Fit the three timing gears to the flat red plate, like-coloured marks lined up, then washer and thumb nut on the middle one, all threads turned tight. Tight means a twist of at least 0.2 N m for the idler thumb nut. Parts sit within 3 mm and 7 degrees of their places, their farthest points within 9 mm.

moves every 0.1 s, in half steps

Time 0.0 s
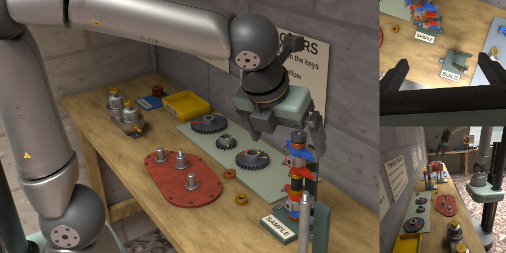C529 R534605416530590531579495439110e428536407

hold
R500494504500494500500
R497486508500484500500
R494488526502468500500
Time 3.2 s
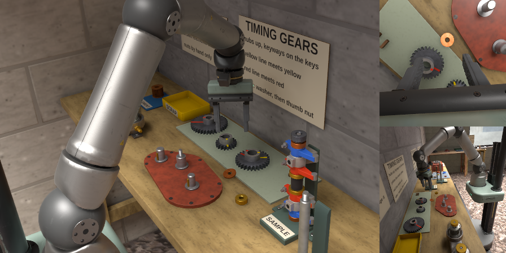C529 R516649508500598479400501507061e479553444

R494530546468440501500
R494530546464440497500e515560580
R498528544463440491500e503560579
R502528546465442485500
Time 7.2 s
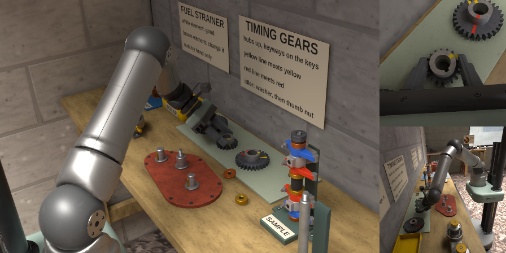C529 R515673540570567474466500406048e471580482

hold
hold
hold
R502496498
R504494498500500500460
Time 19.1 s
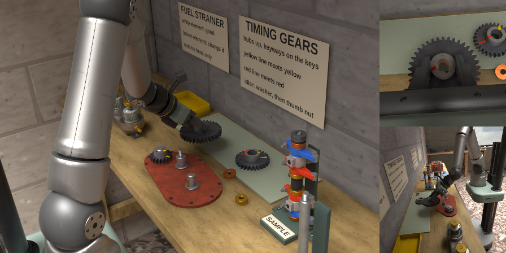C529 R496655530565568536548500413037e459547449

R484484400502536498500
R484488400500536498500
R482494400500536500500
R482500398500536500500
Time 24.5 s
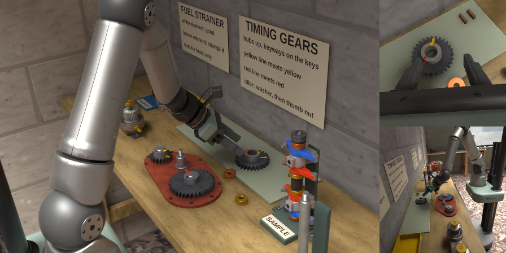C529 R521661509572569503505500400064e468551451

R565510542500496502500
R546512528
R523510514
R507506507502498500500
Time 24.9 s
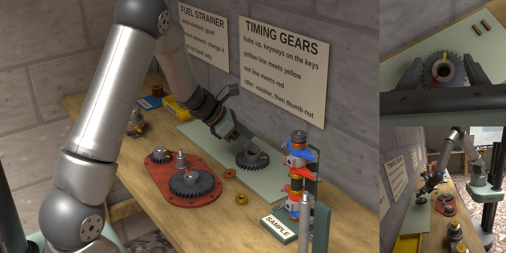C529 R532664516572570505506500400064e473555454

hold
hold
R500500500
hold
R500506500
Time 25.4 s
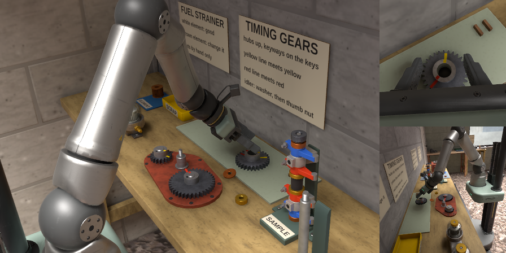C529 R532664516572570505507501400064e474555454

R500512500
R500522500
R498530500
R498530500
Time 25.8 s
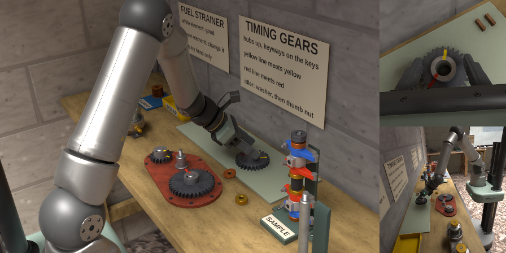C529 R532669516572570505507500400064e475558457

R500524500
R500516500
R500508500
hold
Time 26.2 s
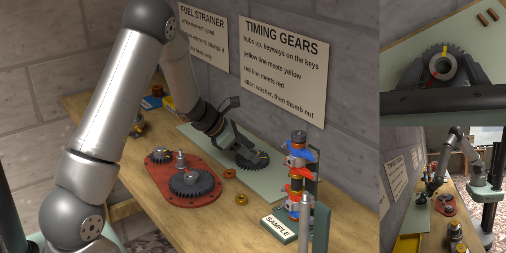C529 R532672516572570505507501400064e476560459

hold
R500500500498500500460
R500500500498500500460
R500500500500500500460
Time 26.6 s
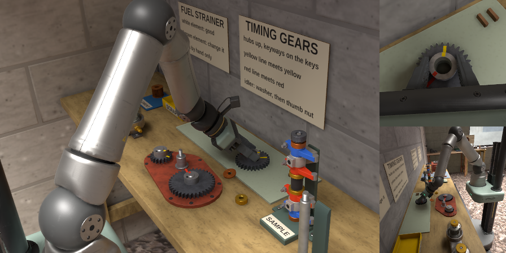C529 R532672516572570505507500400041e476560459

R500500500500500500490
R500500500500500500490
R500500500500500500490
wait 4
R500490500500504498500
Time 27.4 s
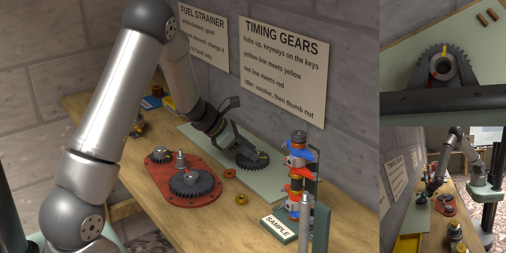C529 R532672516572570504506500400041e476560459

R498480498500512498500
R495470494502534500500
R487468489502556500500
R475468490500566500500
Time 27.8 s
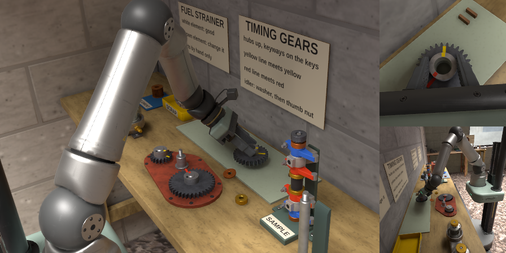C529 R530666514570570483476500403041e475560461

R469470489500570500500e505528533
R465474487502570502500
R465478489504570504500
R460480493511568511500
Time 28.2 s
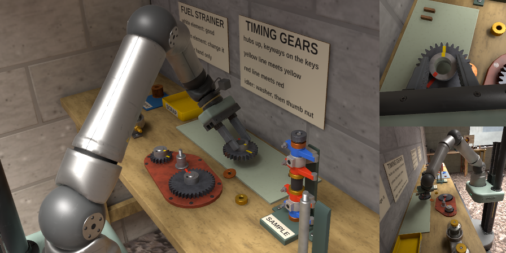C529 R523662511553572455435500424041e476566467

R462484495521566518500
R464484497529562518500
R464486503535560517500
R465488505541558515500
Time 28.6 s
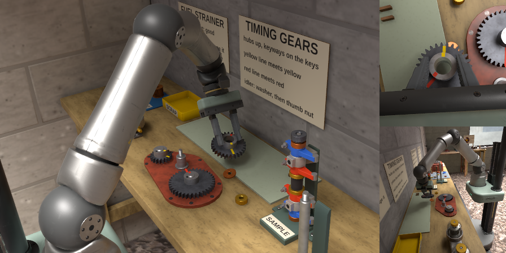C529 R514659511515589456405500468041e480565463

R467488507543556512500
R469486507544556506500
R469484509542558502500
R471484508538560497500
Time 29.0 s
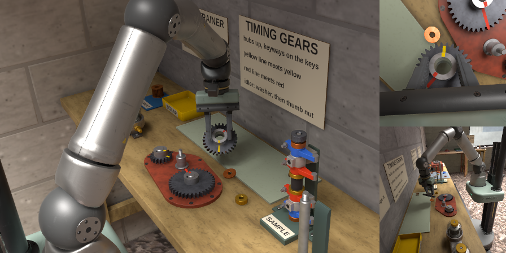C529 R507656513499599484401501511041e479556451

R471484508533562495500
R470484503523566494500
R468484499512568495500
R466486497498568502500
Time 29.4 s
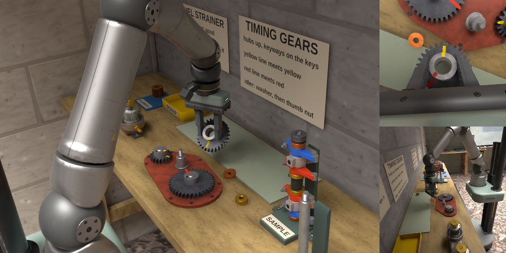C529 R500654514499600499419500558041e470548444

R464486497489566511500
R464488497482564521500
R462490495480560528500
R462492497481556535500
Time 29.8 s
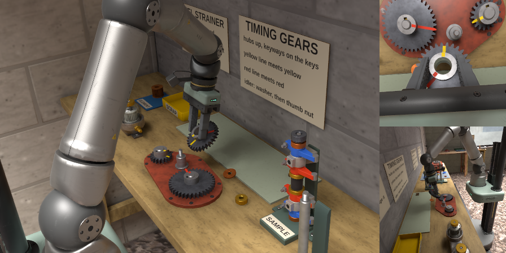C529 R492652513478597490455500589041e470550447

R462492497483556539500
R462494499486556543500
R464496503492554544500
R465500505498556542500
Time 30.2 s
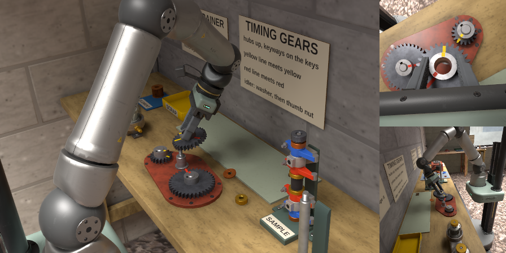C529 R483651513446584498496500600041e477553448

R467506507501558538500
R475514508503560532500
R485518509506560523500
R494516505505546512500e508492471
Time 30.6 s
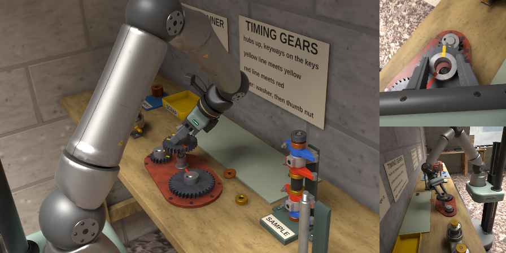C529 R479655515435571528540500592041e480553443

R500510502504528504500
R502506500
R500500500500504500500
R500498500
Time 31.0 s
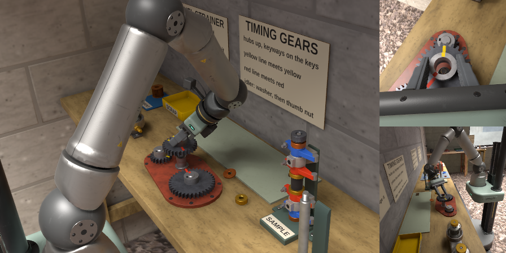C529 R479656516437570535548500588041e481552440

hold
hold
R500502500
R500506500500502500500
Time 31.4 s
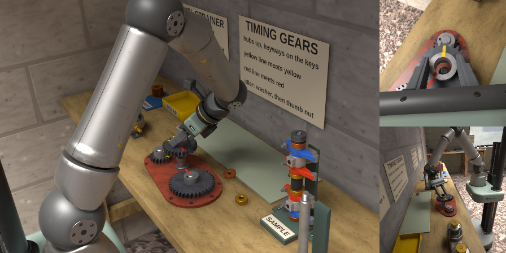C529 R479656515437570535548500588041e481552440

R500510500
R500510498
R500510498
R500508500
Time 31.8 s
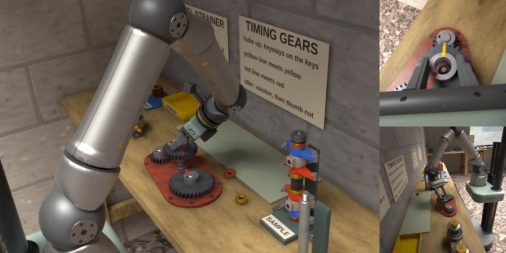C529 R479659515438570535549500587041e482553441

R500508500
R500508500
R500510498
R500510500
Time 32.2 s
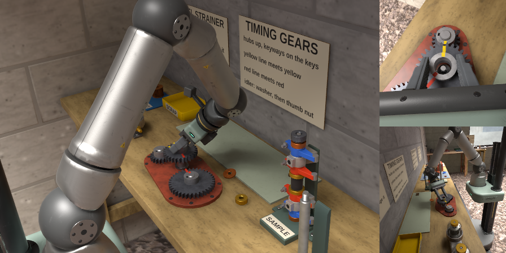C529 R479662515438570535549500587041e483554442

R500508500
R500508500
R500508498
R500510500
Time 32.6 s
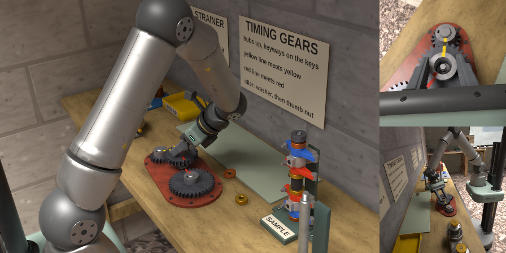C529 R479664515438570535549500587041e485555443

R500510500
R500508500
R500508500
R500510500
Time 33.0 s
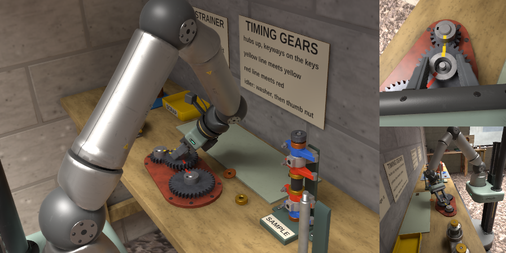C529 R479666515438570535549500587041e486557443

R500510500
R500508500
R500508500
R500510500
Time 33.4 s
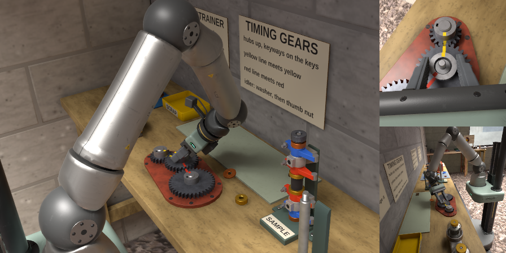C529 R479669515438570535549500587041e487558444

R500510500
R500508500
R500506500
hold
R500498500500500500500
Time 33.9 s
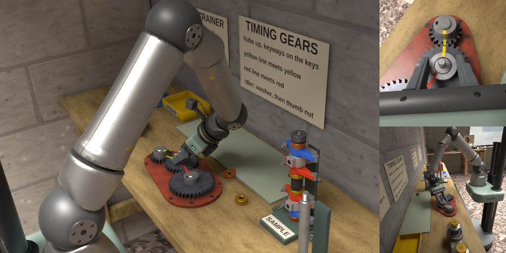C529 R479670515437569536549499587041e488559445

hold
hold
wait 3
R500498500500500500512
R500500500
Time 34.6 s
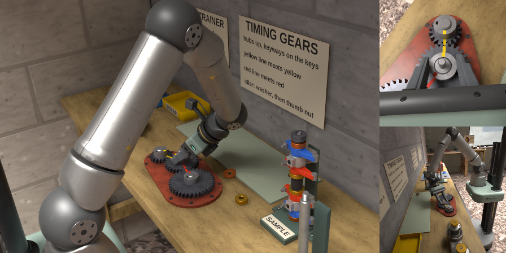C529 R479670515437570535549499587052e488559445

hold
R500494500
R500480500500502500497
R506468497497494494500
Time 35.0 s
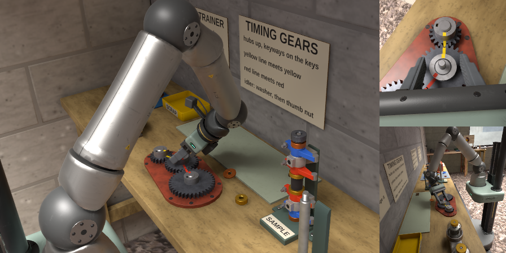C529 R479669515438570536549499587053e487557444

R517464489494482481500
R531476485493472467500
R544496480490466457500
R550510478490464451500
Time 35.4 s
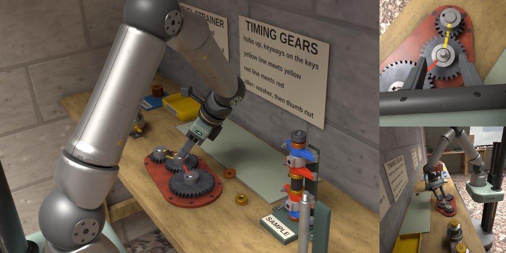C529 R485663512450584520531496595050e479553444

R552514480492464447500
R554516480494464447500
R554518480496464448500
R556520483500464448500
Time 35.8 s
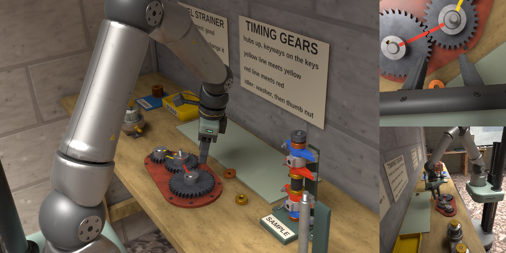C529 R495666508478597508506493600050e470549446

R558520483502460450500
R556524483504458454500
R553526484503456460500
R543524488502460470500
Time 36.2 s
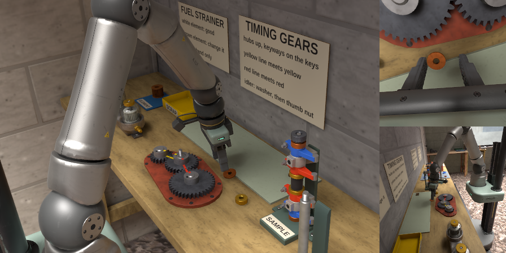C529 R508671505512599509473495596050e466548447

R529520492501472482500
R514512495501486490500
hold
hold
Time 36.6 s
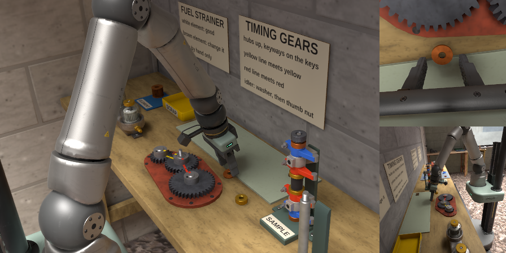C529 R513674503522597513455499589050e466549448

hold
R500504500
R500510500
R500516498
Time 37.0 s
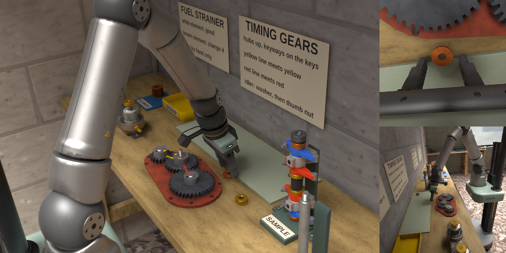C529 R513676503522597513456499590050e466549449

R500520498
R500516500
R500510500
hold
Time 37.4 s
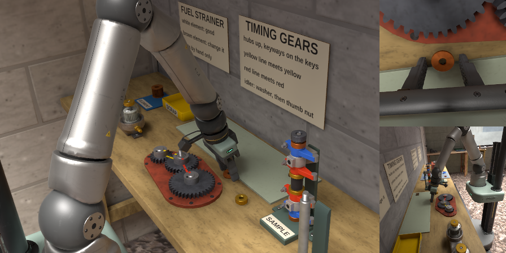C529 R513678503522597513456498590050e467550451

R500504500498500500460
R500504500498500500460
R500504498500500500460
R500504496500500500490
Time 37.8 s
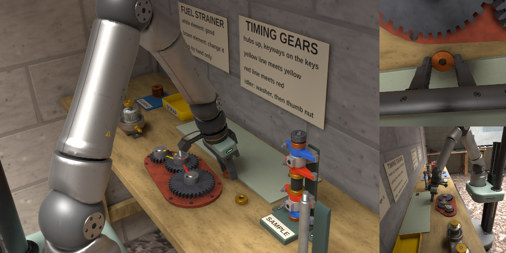C529 R513678503523597513455498589035e467550451

R500504498498500500490
R500504500498500502490
hold
hold
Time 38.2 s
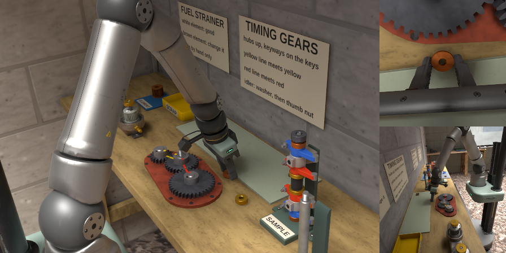C529 R513678503522597513455498589035e467550451

hold
hold
R500490500
R494474501498498502500
R467452511493492507500
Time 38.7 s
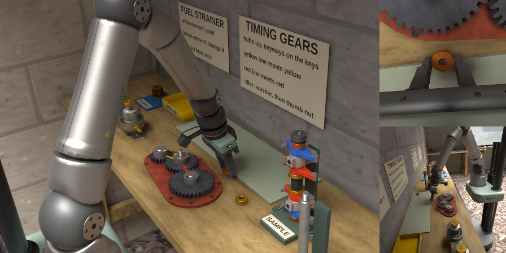C529 R511674503521597511454499589035e466549449

R440442519489488513500
R421446528489486515500
R409456531489484517500
R405466532489484517500
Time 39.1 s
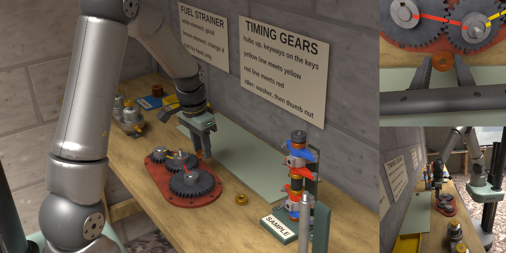C529 R496664509510599505446501584035e461546445

R411476533491486515500
R434488525493490511500
R459498515495494508500
R481502506
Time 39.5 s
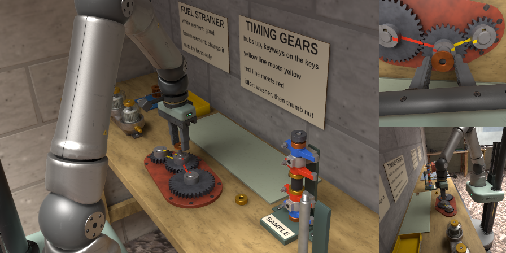C529 R481661514501600500439500579035e459546446

R496500502500500502500
hold
hold
hold
R500506500
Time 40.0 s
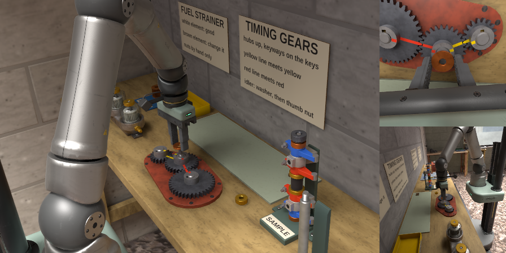C529 R480661514500600500439500579035e459546447

R502510500
R502512500
R500512500
R500512500
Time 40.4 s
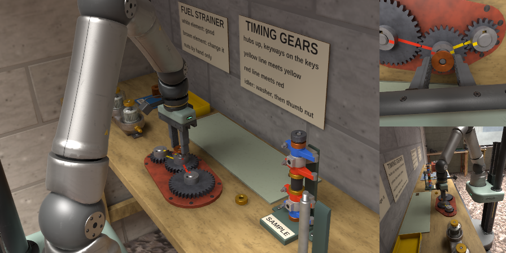C529 R481664514500600500439500579035e460547448

R500510500
R500510500
R500512500
R500512500
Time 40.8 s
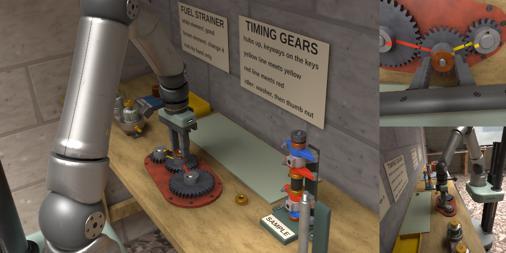C529 R481666514500600500439500579035e461548449

R498510498
R498510498
R500512500
hold
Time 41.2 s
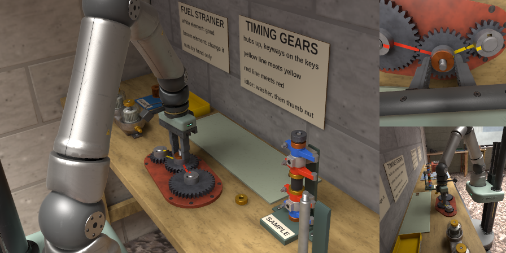C529 R481668514500600500439500579035e461548450

R500500500
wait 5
R500500500500500500510
hold
hold
hold
hold
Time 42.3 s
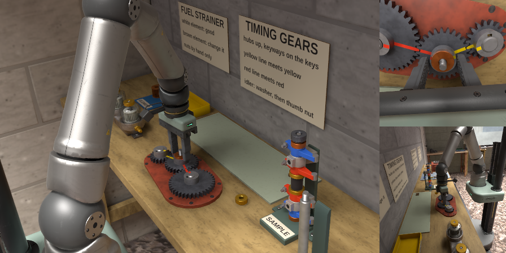C529 R481668514500600500439500579045e461548450

R500490502
R502476500500498500500
R515466483500480500500
R538464457500456500500
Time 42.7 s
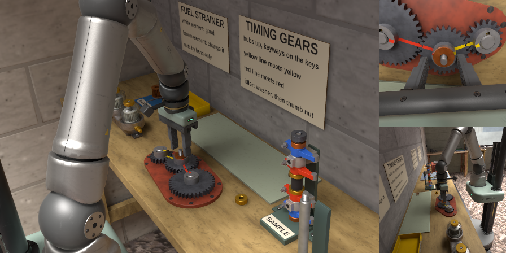C529 R482664513500600500434500575045e461547447

R555476438500440500500
R564496429500434500500
R566514427500434502500
R568520425500434500500
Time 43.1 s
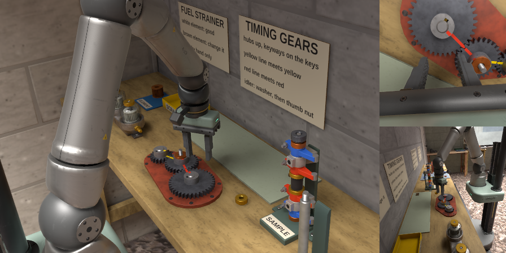C529 R495662498500600501407500536045e465544437

R568524425500434500500
R566526427500434500500
R564528429498434500500
R562526431500436498500
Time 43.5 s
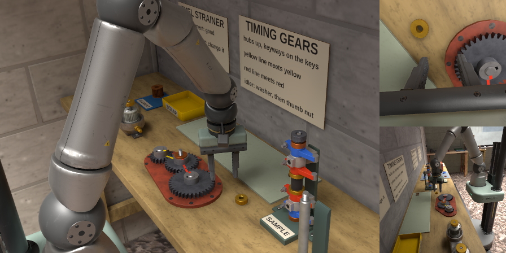C529 R510668482500600500401500487045e473545430

R549522446500450500500
R533514465500468500500
R517506483500482500500
hold
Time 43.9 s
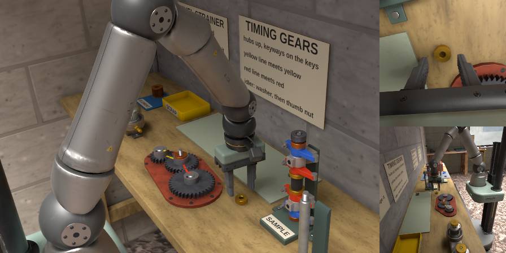C529 R518671473500600501408500460045e478546426

hold
hold
hold
R500504500
